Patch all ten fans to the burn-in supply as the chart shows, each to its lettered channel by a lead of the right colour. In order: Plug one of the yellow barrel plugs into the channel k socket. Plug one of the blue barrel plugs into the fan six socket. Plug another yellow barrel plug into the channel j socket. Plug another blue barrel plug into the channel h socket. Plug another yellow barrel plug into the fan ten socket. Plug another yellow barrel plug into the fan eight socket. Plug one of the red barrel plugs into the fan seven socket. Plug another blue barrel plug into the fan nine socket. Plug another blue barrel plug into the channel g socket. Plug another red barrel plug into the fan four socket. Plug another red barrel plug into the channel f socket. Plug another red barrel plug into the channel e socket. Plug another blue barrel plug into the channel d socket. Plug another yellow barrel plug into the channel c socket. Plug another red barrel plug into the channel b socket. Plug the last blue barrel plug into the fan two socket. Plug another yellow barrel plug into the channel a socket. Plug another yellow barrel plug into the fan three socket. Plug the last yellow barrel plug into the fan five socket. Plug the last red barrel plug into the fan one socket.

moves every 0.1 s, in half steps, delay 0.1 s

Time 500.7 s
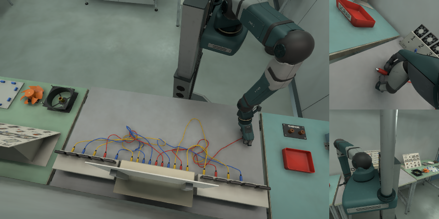C564 R612737321511599502513500401011t517529606i517565608m506543574e598597349

Ri501495500
Ri500495500
Rt500502500i500495500
Rt500503500i500495500
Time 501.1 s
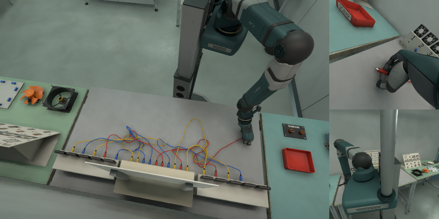C564 R611737321511599501512500401005t517532606i518559608m506543574e598597349

Rt501504500i501495500
Rt501500500i500499500
Rt501501498i501498498m500500498
Ri500498498m500500497
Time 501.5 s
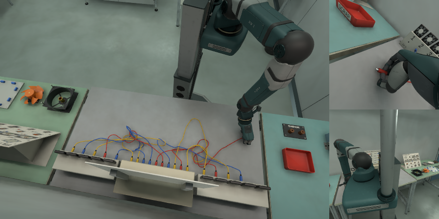C564 R611737321511599501512500401002t518533607i519557608m506543574e598597349

R501500502501508494500t500503499i500497499m500500497
R503500500501516487500m500500497
R506500501499526478500
R507500503499534471500m500500497
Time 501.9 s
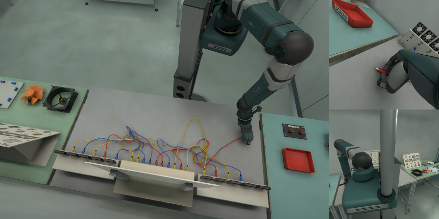C564 R612737321518598500504500400001t518534606i518556608m507543570e598598349

R508502501496540463500
R507502500494542460500
R506502501492536461500i501497498m500501498
R504504499489530464500
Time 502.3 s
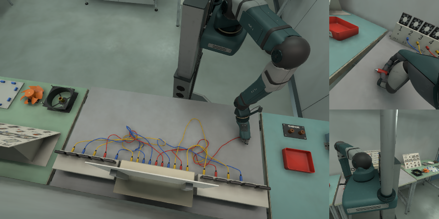C564 R615737321539591491478500402001t518534606i518557608m507543568e598602349

R504504499489522471500
R503502500491516477500
R502502499494510485500
R502502499496506491500
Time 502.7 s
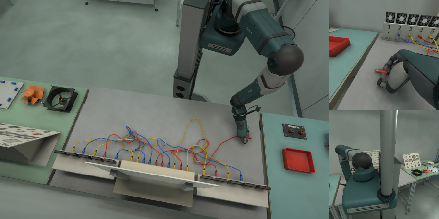C564 R616737321557579475460500408001t518534606i519556607m507544566e599610348

hold
hold
hold
hold
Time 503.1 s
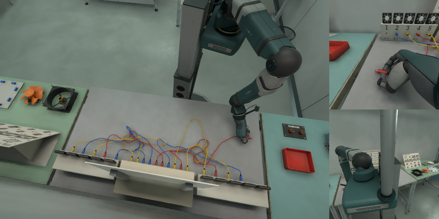C564 R616737320558577473458500409001t518534606i519556607m507544566e599611348

Ri500497499
hold
Rt500502499
hold
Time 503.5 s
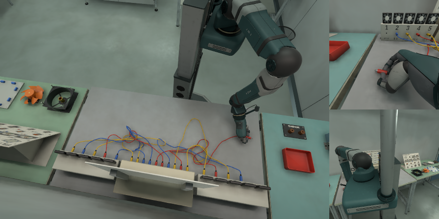C564 R616737320558577473458500409001t518534606i519556607m507544566e599611348

Rt500506497i501494497
Rt501511495i502489494
R499492498t501514492i503486491m500500499
R499478496t501515492i503486492m500500498
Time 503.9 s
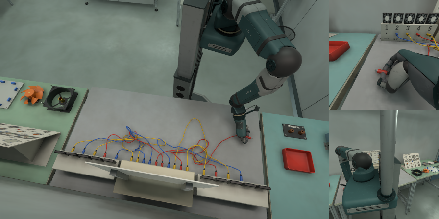C564 R616736320558577474458500409001t518534606i519556608m507544566e599610348

R498466484504506495500m500500497
R498460470510516486500t501514493i503487493
R495464455517528476500t501509496i502491495m500501498
R494474443526538467500t500507497i501493496
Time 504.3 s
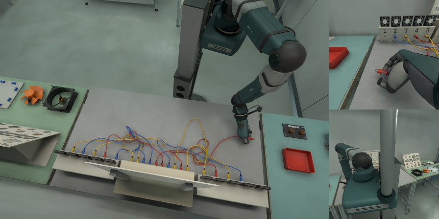C564 R616729315562574472451508413000t518535606i519555608m507544563e597601348

R495480435528544463500t500508496
R494482433529546462500t501509495i502491495
R493482434529550462500t501511494i502490494
R493484434529550465500t501512494i502488493
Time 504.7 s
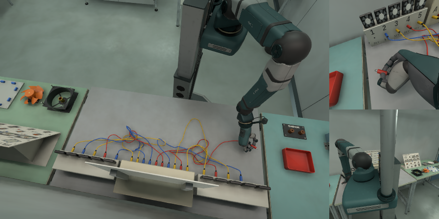C564 R616724301570561464433541438001t518534607i519555608m507545563e595594349

R489488436529552468500t501514493i502487492
R486494442529554468500t502515491i503486490
R486498449527554469500
R485500452526554472500
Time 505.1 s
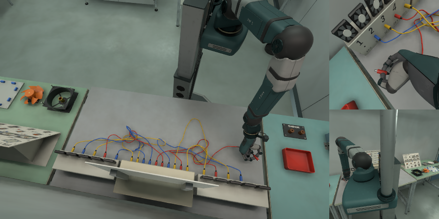C564 R614722289569553451430565472001t517534607i520555608m507545562e594592349

R487502453524550475500i503486491
R488504455519544482500
R488506459514532488500
R490510461507518493500
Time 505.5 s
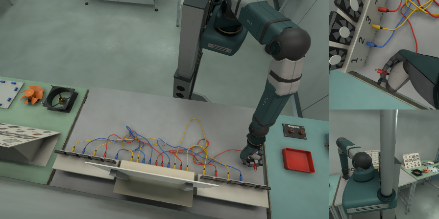C564 R611723277556551435441580513001t517535606i519555608m507545562e593595348

R491512467503508498500
R494510477
R496506488
hold
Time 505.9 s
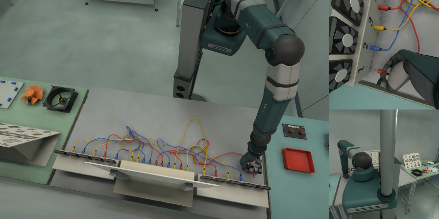C564 R610725271553552433444581518001t517535606i519555608m507545562e592600347

hold
hold
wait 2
R497500492497500500500
R496500483
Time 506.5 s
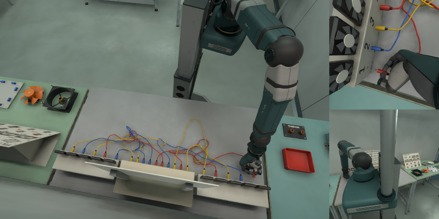C564 R610725270553551433444581517001t517535606i519555608m507545562e592600347

R496502481498500501500
R496500483
R497500485
R496500488
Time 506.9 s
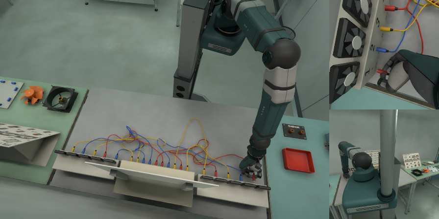C564 R609725266553551432443581517001t517535606i519555608m507545562e591602347

R496500488
R496500488
R496498488
R498496487
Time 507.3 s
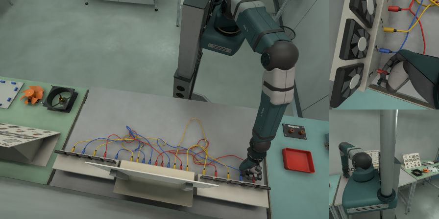C564 R608725264553552432443580517001t517535606i519555608m507545562e591604347

hold
hold
hold
R499496491502496503500
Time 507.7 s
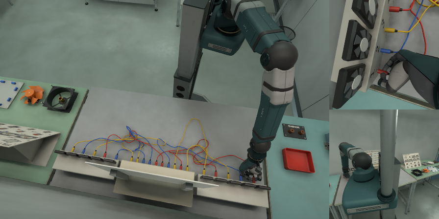C564 R608725264553552432443580517001t517535606i519555608m507545562e591604347

R497496490503492505500
R499496488502496503500
R500496486502502499500
R500496483499508496500
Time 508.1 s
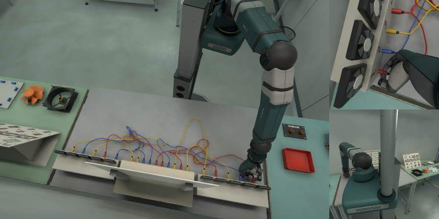C564 R608725263553554435441579518001t516535606i519555608m507545562e590604346

R501496480498512494500
R499498481498510494500
R498498484499508496500
R500498486
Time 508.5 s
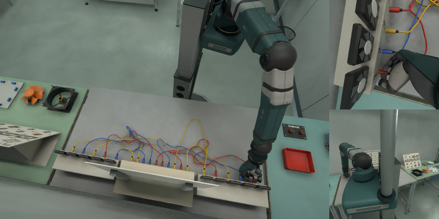C564 R608725262550552431445581521001t515535606i519556608m507545562e590605346

R500498486499502498500
hold
hold
R501498492
R503498498
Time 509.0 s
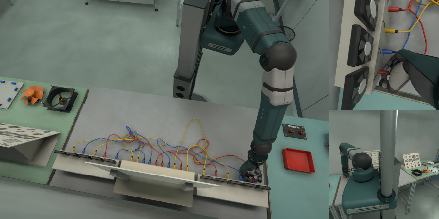C564 R607725262550552430446581522000t514535606i519556608m507545562e590605346

R501498502
R501498504
R501498504
R501498504500500500500t504515492
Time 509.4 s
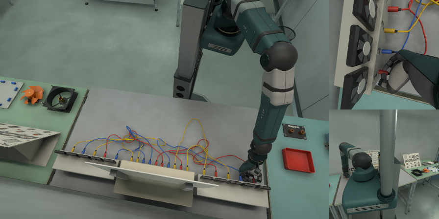C564 R608725262550551430446582521001t515535606i519555608m507545562e590604346

Rt504511494i502490493m500499503
R501498502t503503498i501499497m500498507
R501498502500500500500t502498500i499506499m500499507
Rt502497501i499507500
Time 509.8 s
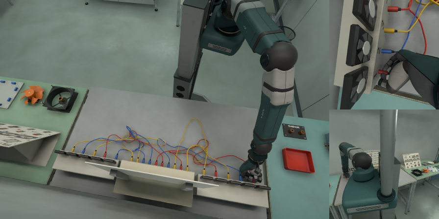C564 R608725262550551430446582521001t517535606i519558607m507543568e591604347

Rt501496501i499506500m500500506
Ri500503500m500500502
R500498500t500499500i500501500m500500502
Ri500499500m499500502
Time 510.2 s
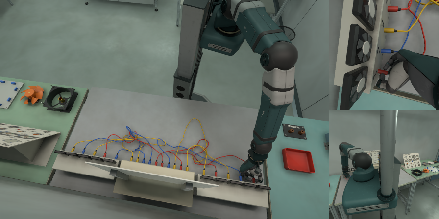C564 R608725262550551430446582521008t518531607i518563608m507544572e591604347

hold
Rt500501500
Rm500500501
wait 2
R498494511
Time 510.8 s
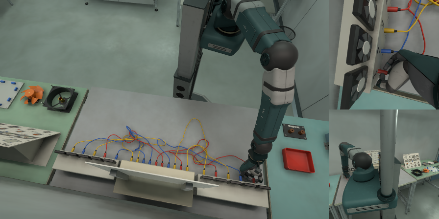C564 R608724262550551430446582521006t518532607i518563608m506543574e591604347

R495488523m500501501
R493480532
R495474538
R501462543500498500500
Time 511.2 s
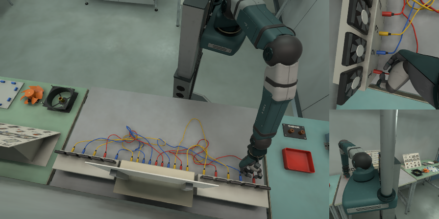C564 R607721268550551430446582521006t518532607i518563608m506544575e590599347

R507450551503496500500t499493500i499506500
R500440569506498501500t498483503i497518503
R487438585508500501500t497482508i497520508
R481436594508500501500t498487506
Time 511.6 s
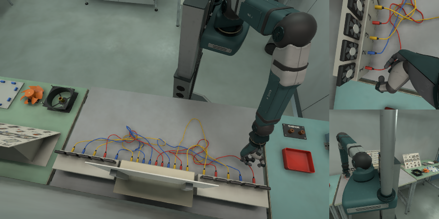C564 R606708283551554432445581523028t516518610i515578612m506544575e590579353

R478436597511500502500t499492504i500506505
R479436598511500502500t499495502
R479438598511502502500t500497502
R476440595511502502500
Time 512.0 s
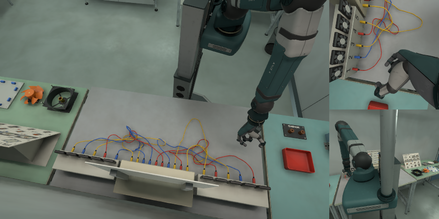C564 R601694305549559436445578529039t514510615i515584617m506544575e588560365

R479444588511500502500
R483452573508500501500
R487462558508502501500
R490472544
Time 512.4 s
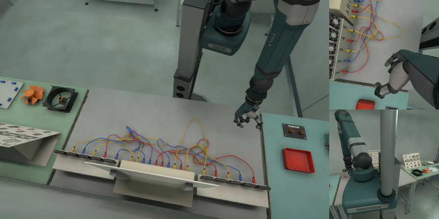C564 R596684321548563439444575534039t515509616i515584617m506544575e585547377

R493478535506500501500
R496486522
R498492514
hold
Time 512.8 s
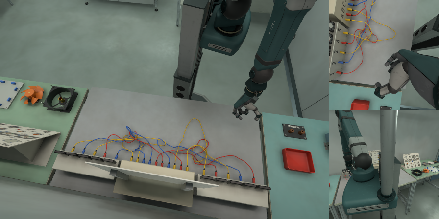C564 R595681327548565441444574536040t515509616i515584617m506544575e584543382

R500498500
hold
hold
hold
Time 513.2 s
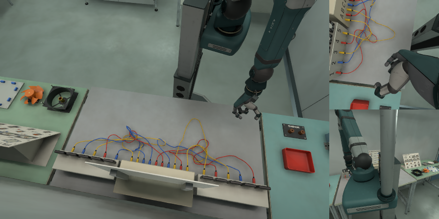C564 R595680327548565441444574536039t515509616i515584617m506544575e584543382

hold
hold
hold
hold
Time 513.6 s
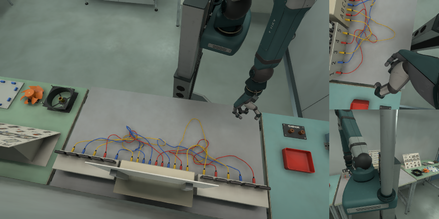C564 R595680327548565441444574536039t515509616i515584617m506544575e584543382

done
